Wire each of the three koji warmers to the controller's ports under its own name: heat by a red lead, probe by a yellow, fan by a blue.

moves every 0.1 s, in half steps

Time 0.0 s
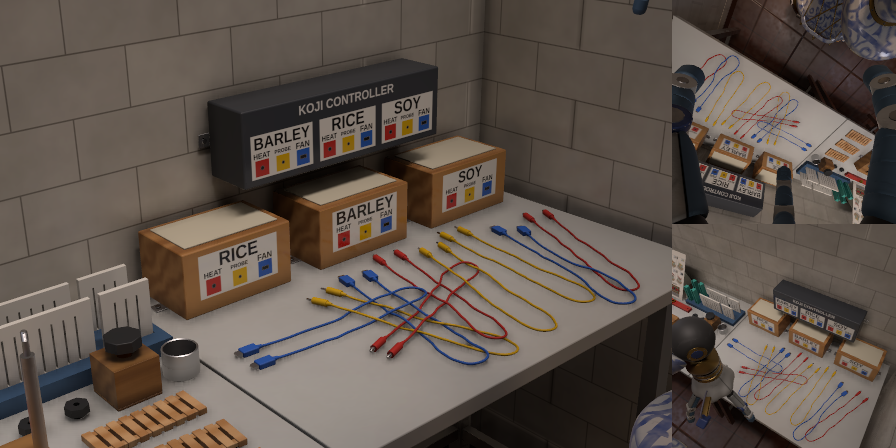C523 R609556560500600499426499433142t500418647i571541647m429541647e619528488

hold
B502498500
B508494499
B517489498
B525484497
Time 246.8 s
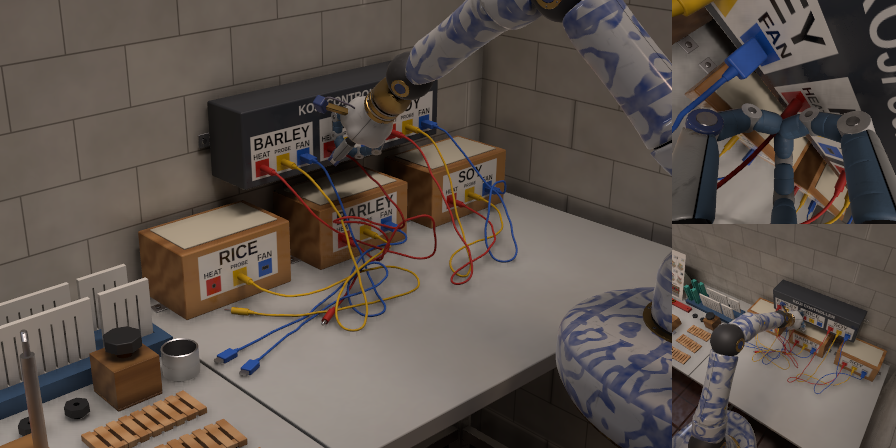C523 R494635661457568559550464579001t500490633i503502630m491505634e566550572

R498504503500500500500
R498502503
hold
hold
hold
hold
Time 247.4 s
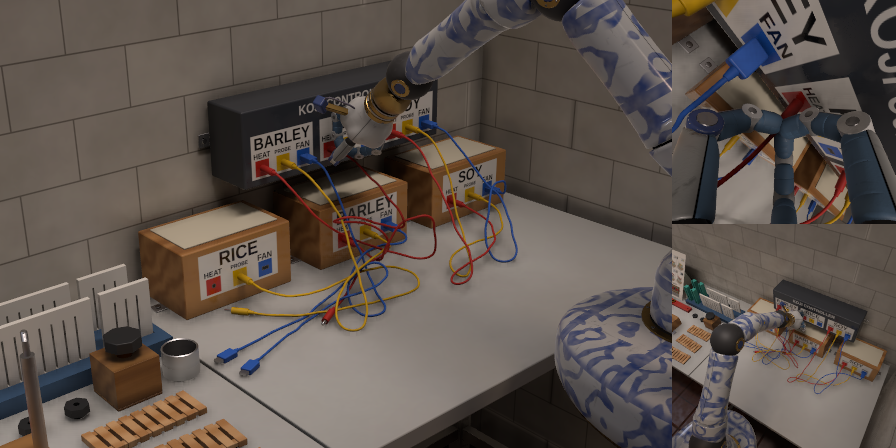C523 R494635661457568559550464579001t500490633i503502630m491505634e567549572

R499500502501500503500
R501500498
R505500496
R507500493t500510493i492495494m514492489
Rt500510493i493495494m512492489
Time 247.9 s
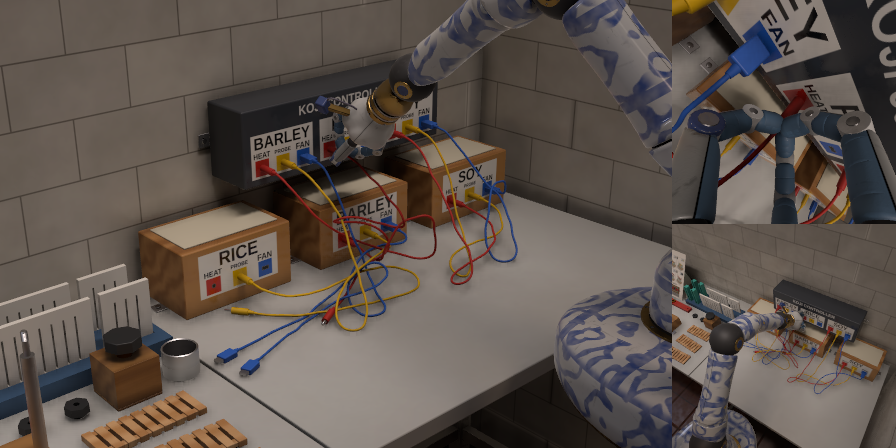C523 R495635660456568559551464578000t500491634i504503631m492506634e567549571

Rt500511493i491495493m513491489
Rt500512492i490494491m514490487
Rt500512491i489493490m515490486
hold
Rt500508493i493496494m511492490
Rt500500497i502500499m502497495
Rt500495499i508504501m496501498
Rt500494499m495501498
R502498497t500495500m495502500
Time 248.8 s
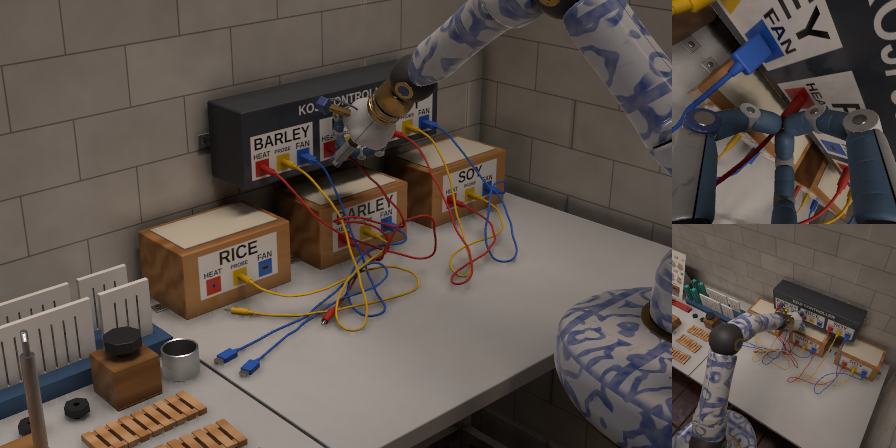C523 R495635660456568559551464579008t500487632i509505631m490506632e567548571

hold
Rm499500501
Rt500501500
hold
R501500498
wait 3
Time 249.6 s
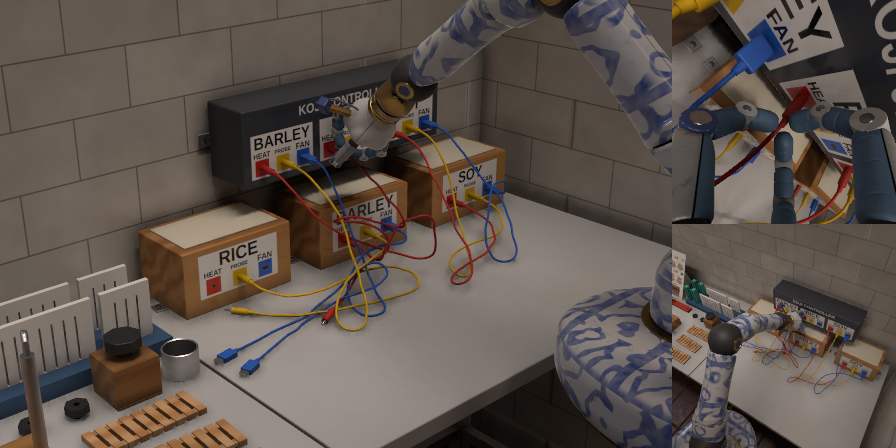C523 R496635659456568559551464579013t500486633i512507632m487507633e567548570

R518492483500498500500t500496500i504502500m497502499
R531486458500496500500
R531484423498488496500m498502500
R516494397494480494500
R491508386493474493500
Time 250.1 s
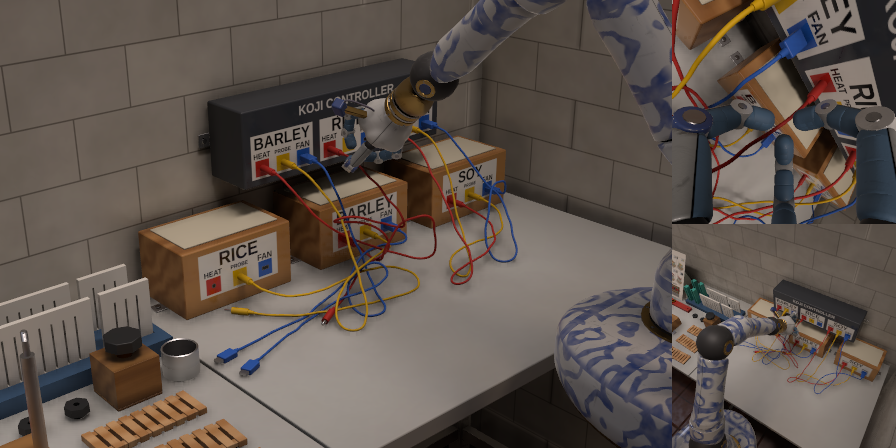C523 R501633648453569556545464582020t500482633i516509632m485509632e574540563

R463520388491470492500
R442528392490466489500
R436528399491466488500
R426528403493466489500
R418530409492466490500
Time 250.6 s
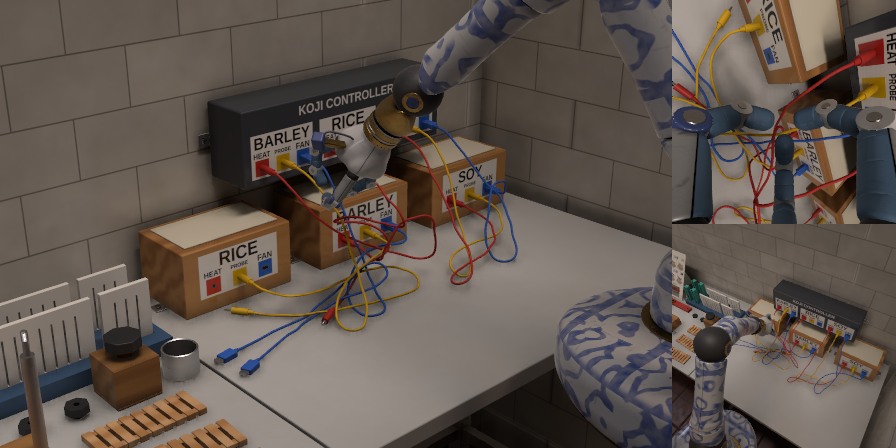C523 R487639617446577535514468593020t500482632i516509632m485509633e575540563

R412536418492468490500
R413546432495470490500
R420570455496474491500e441564546
R431594483497478493500
R446610511498486496500
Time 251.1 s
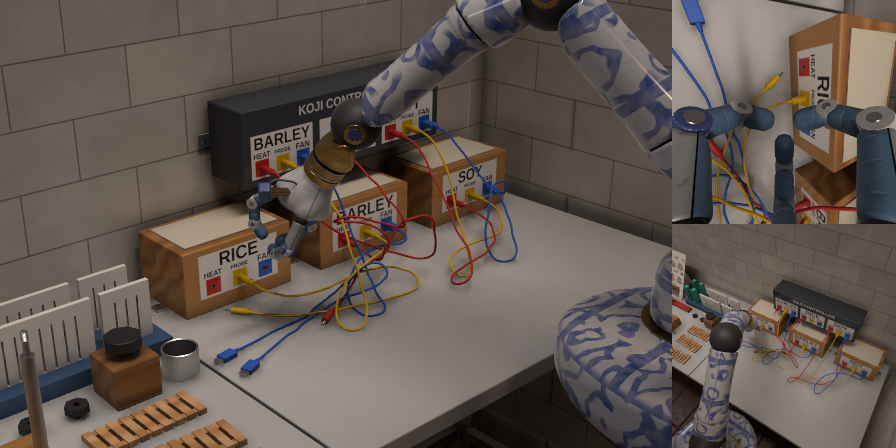C523 R465656601447583518487472595020t500482632i516509632m485509633e561555573

R459610524498490499500
R472590527500494500500
R482562522500496500500
R491532511
hold
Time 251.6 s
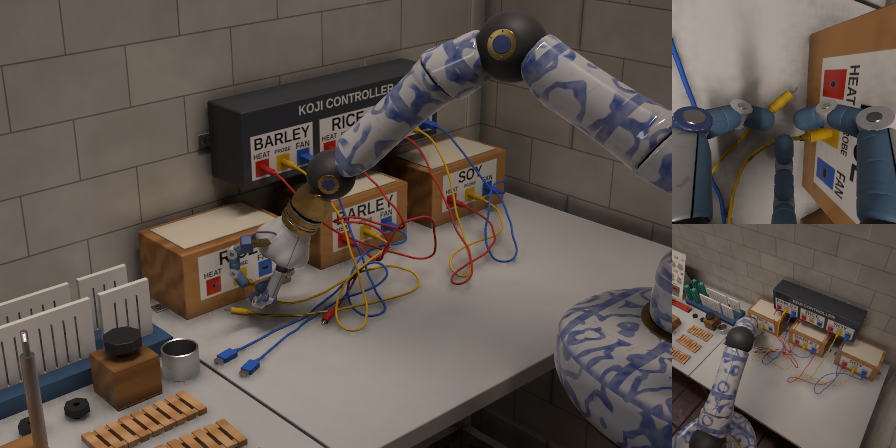C523 R458676606448584514481473594020t500482632i516509632m485509632e552572581

Rm499500500
hold
R501502498t500499500i501501500m498501500
R504500490499506502500m497502501
R507496481501514503500
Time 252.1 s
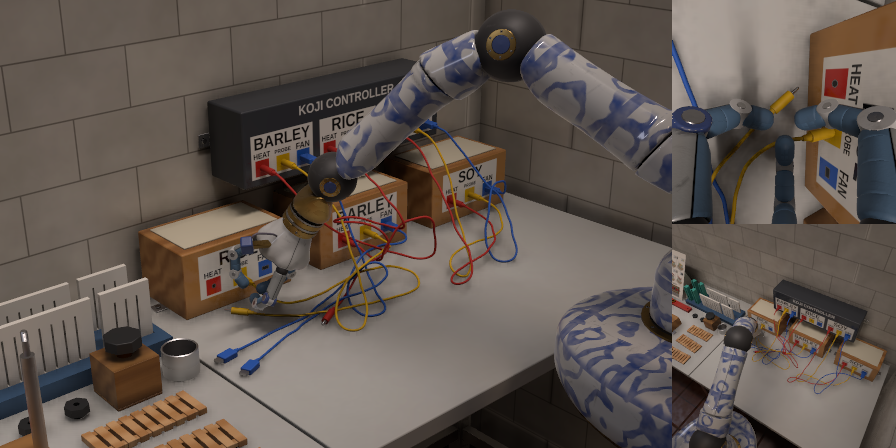C523 R458675605447584515484473595022t500481633i517510632m484510632e551571580

R514492466501522503500
R518492459501530503500m498500501
R518502459501532503500m500500501
R514516466502530501500m501499500
R506528483502522501500
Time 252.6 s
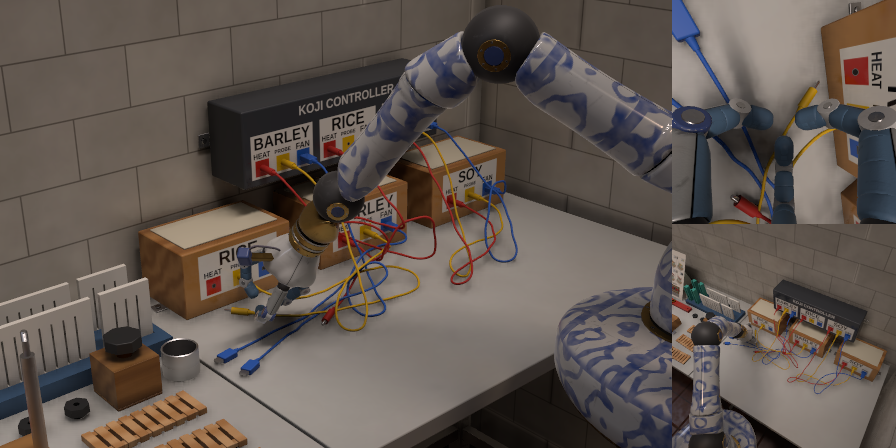C523 R462676597451582528507472596023t500481632i517510632m483510633e544565556

R498536499500516500500
R487528518
R477512533
R473500540502496501500
R473498540
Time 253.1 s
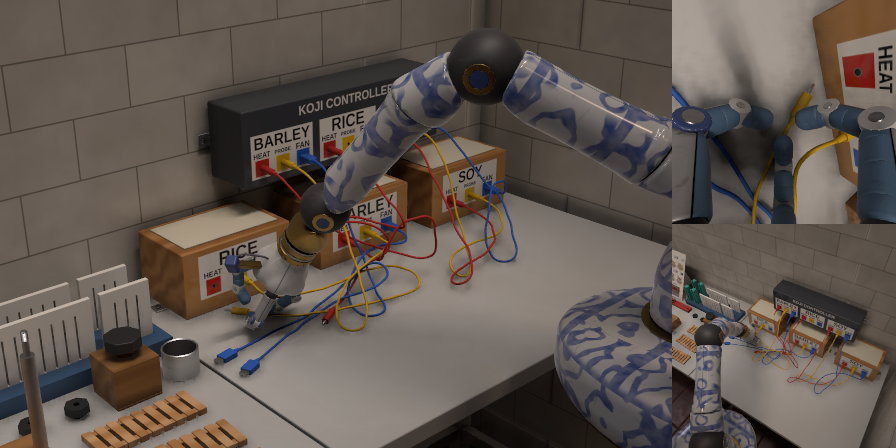C523 R458681603452582531513472595023t500481632i517510632m483509633e540572557

R477498533500496500500
R485498521
R493496512
hold
R498500499m501501499
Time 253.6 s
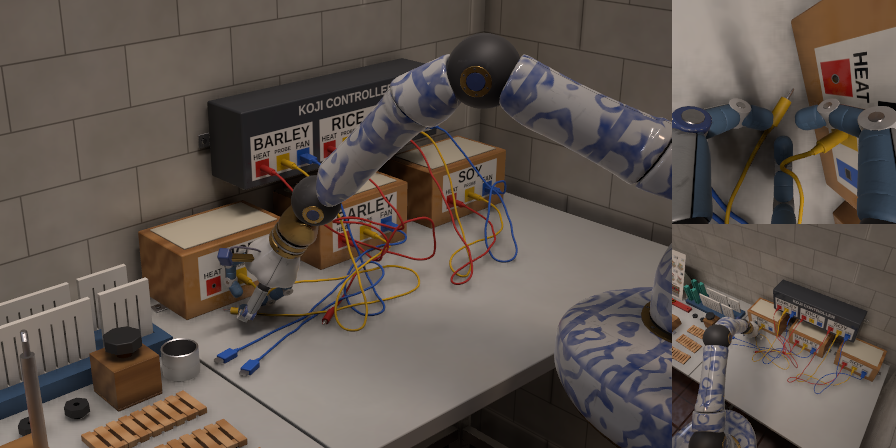C523 R455681607452582530512472595023t500481632i517510632m483509633e540575563

hold
Rm502501499
R501504498m502500500
R499508497501498498500
R498510499
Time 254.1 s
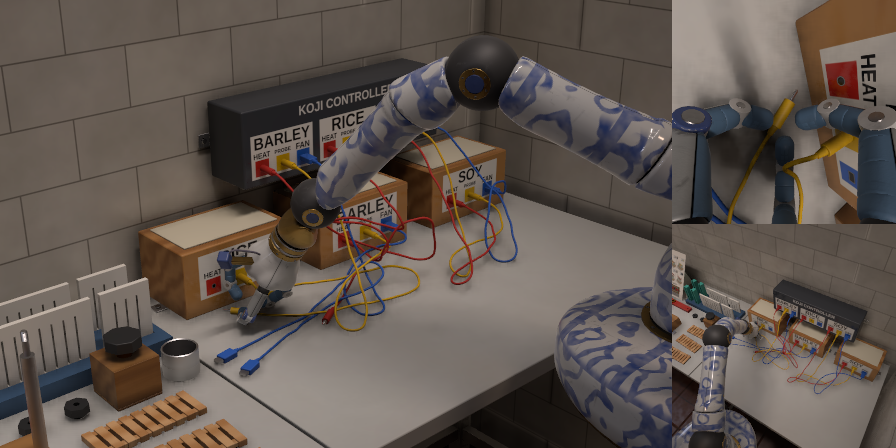C523 R455682607452583530511472595023t500481632i517510632m483510633e540576562

R497508501
R499508502m501499499
R500506500
R500506500
R500508500
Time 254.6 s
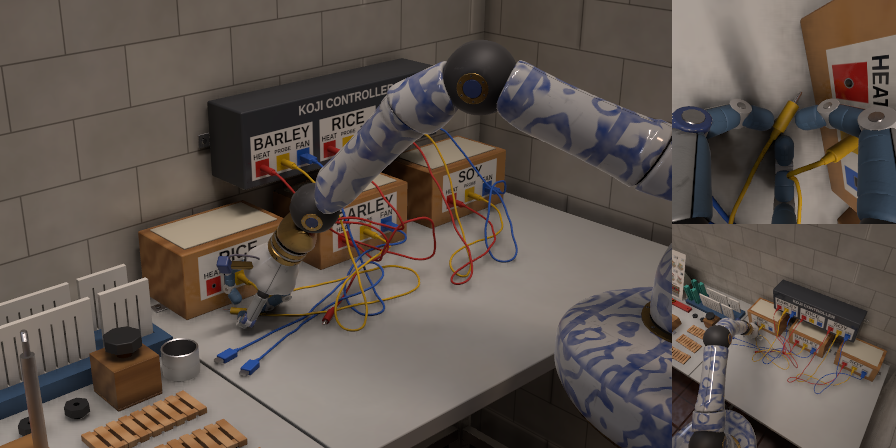C523 R455684607452583530511472595022t500482632i517510632m484510632e539577563

R500500500
Rt500499501m500499500
hold
Rt500499501m500500501
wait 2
R501500498502492501500i499499500m501500500
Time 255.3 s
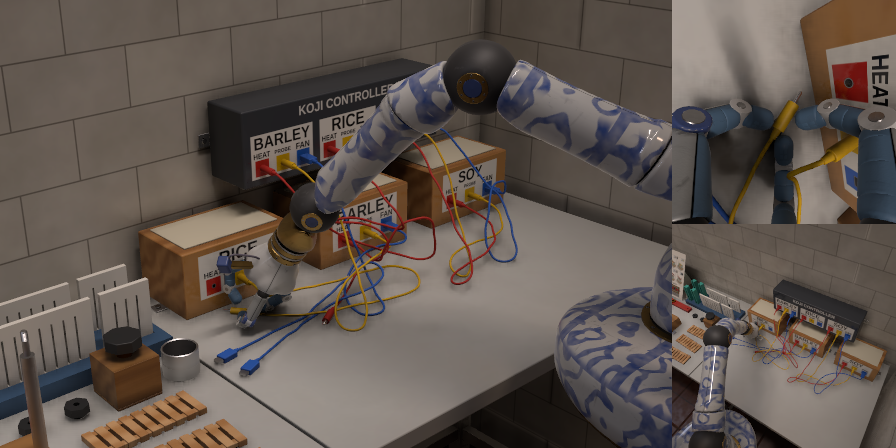C523 R455684607452583530511472595022t500481633i517510632m483509633e539577563

R502502497502484501500t500503500i498499500m503498500
R504506498500480500500t500501500i499499500m502499499
R503510499500480500500t500503498i496498498m505497497
R502512501501480498500t500504497i494496496m507496495
R503514499501480498500t500504498
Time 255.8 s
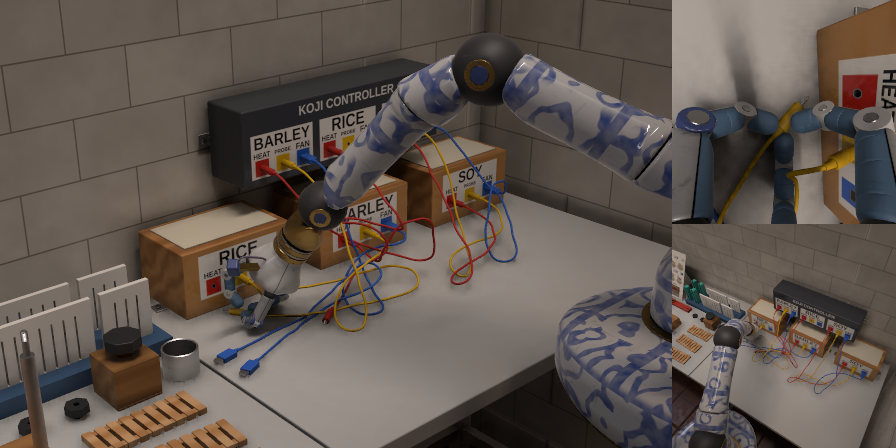C523 R455684605447582521493471596011t500487629i512507630m489506630e543577571

R502514501t500502500i496498498m504498498
R502512501500494500500t500501501i497499499m503498499
R502510501
Rt500501501i498499500
Rt500502500i498499500m503498499
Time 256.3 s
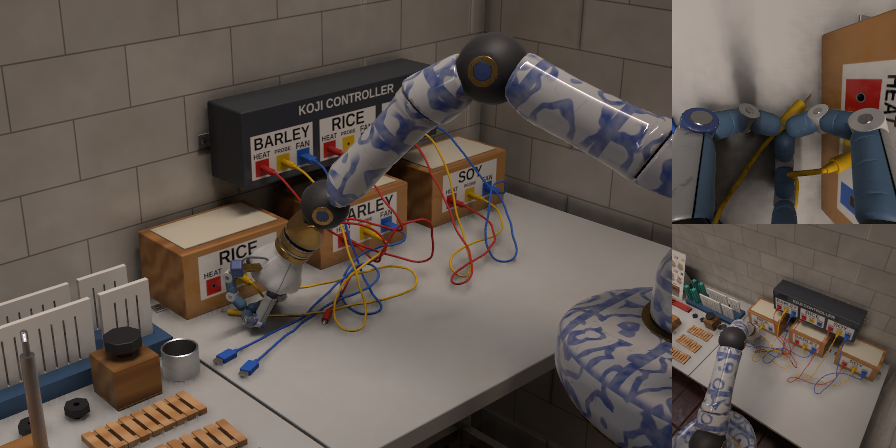C523 R455684605446582518490472595007t500488630i509505628m491506630e545577575

hold
hold
R501510506t500505498i495497498m507495496
R501508506501500498500t500506497i494496497m508495495
R504506505i494496497m508494495
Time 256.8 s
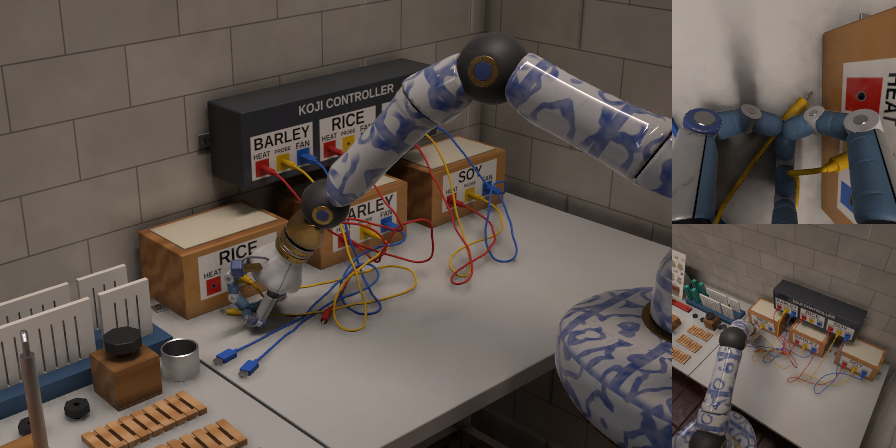C523 R455685605447583518489472595002t500490630i506503627m492506631e545577575

R508502503t500506497i495497498m508494494
R520498498
R532494494
R537490490t500505497i496498499m507494495
R534484491t500504498i498499500m506495496
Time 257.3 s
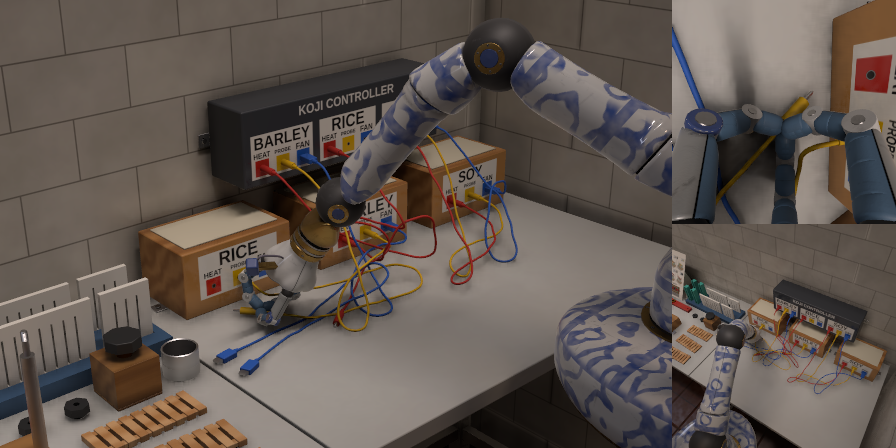C523 R461683604447583519489472595001t500490631i506503628m492506631e547572574

R526472492
R517464496t500505497i497499499
R508474498m507495495
hold
hold
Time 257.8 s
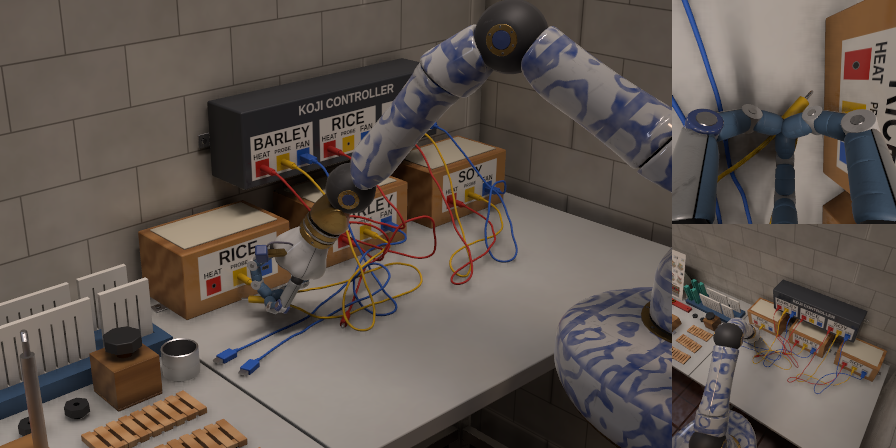C523 R465678603447583519489472595001t500490632i506503629m492506632e550566572

hold
hold
Ri496498498
Rt500506497
hold
hold
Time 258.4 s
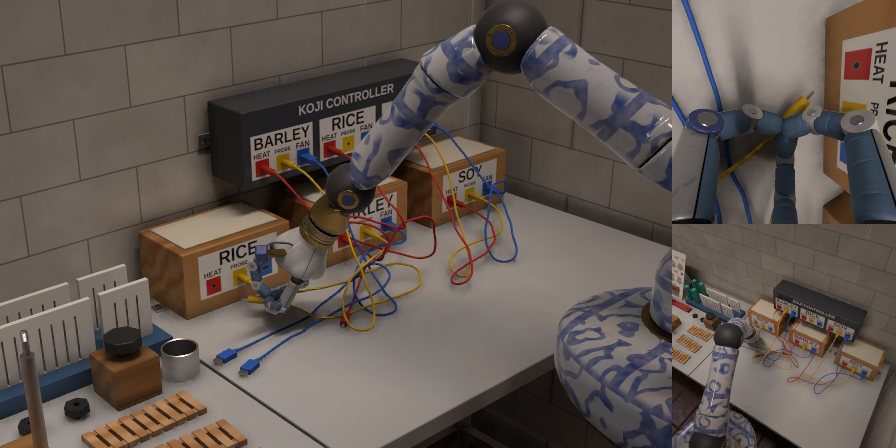C523 R465678603447583519489472595001t500490632i506503629m492506632e550566573

hold
hold
hold
hold
hold
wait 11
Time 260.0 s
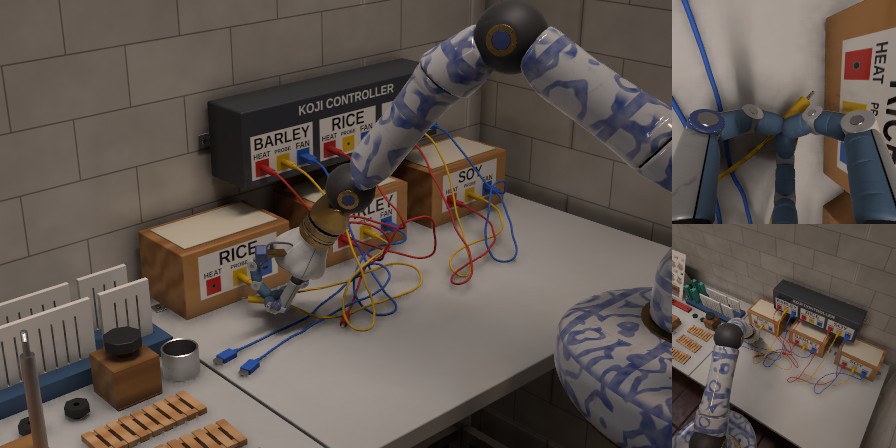C523 R465678603447583519489472595001t500491632i506503630m492506633e550566573

hold
hold
hold
hold
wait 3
R511498483501494498500t500506496i495497497m509493493
